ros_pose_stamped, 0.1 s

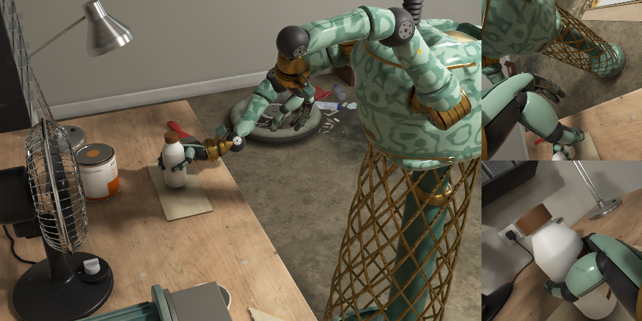R 604 -186 80, 78 61 -15, 62 -79 -1, 26, tips 13 18 102, 18 60 103, 5 53 103. L 414 134 335, 41 -12 -90, 85 41 33, 56, tips 13 -5 104, 18 -74 105, 3 -73 105. Camera 806 1010 881, -27 -79 -55, -94 33 -2
right_pose: {position: {x: 0.6036, y: -0.1862, z: 0.0802}, orientation: {x: -0.717, y: -0.245, z: -0.616, w: 0.216}}
right_gripper: {position: 0.0257}
right_thumb: {thumb_x: 0.0135, thumb_y: 0.0182, thumb_z: 0.1023}
right_index: {index_x: 0.0181, index_y: 0.0599, index_z: 0.1035}
right_middle: {middle_x: 0.0051, middle_y: 0.0531, middle_z: 0.1030}
left_pose: {position: {x: 0.4144, y: 0.1339, z: 0.3346}, orientation: {x: 0.539, y: 0.813, z: 0.064, w: 0.210}}
left_gripper: {position: 0.0556}
left_thumb: {thumb_x: 0.0129, thumb_y: -0.0052, thumb_z: 0.1040}
left_index: {index_x: 0.0179, index_y: -0.0738, index_z: 0.1053}
left_middle: {middle_x: 0.0031, middle_y: -0.0732, middle_z: 0.1047}

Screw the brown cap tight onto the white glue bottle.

right_pose: {position: {x: 0.6040, y: -0.1853, z: 0.0707}, orientation: {x: -0.719, y: -0.244, z: -0.615, w: 0.213}}
right_gripper: {position: 0.0109}
right_thumb: {thumb_x: 0.0176, thumb_y: 0.0498, thumb_z: 0.0914}
right_index: {index_x: 0.0176, index_y: 0.0442, index_z: 0.1009}
right_middle: {middle_x: 0.0044, middle_y: 0.0393, middle_z: 0.0947}
left_pose: {position: {x: 0.4142, y: 0.1350, z: 0.3346}, orientation: {x: 0.539, y: 0.813, z: 0.063, w: 0.210}}
left_gripper: {position: 0.0561}
left_thumb: {thumb_x: 0.0128, thumb_y: -0.0054, thumb_z: 0.1040}
left_index: {index_x: 0.0179, index_y: -0.0736, index_z: 0.1053}
left_middle: {middle_x: 0.0031, middle_y: -0.0739, middle_z: 0.1046}
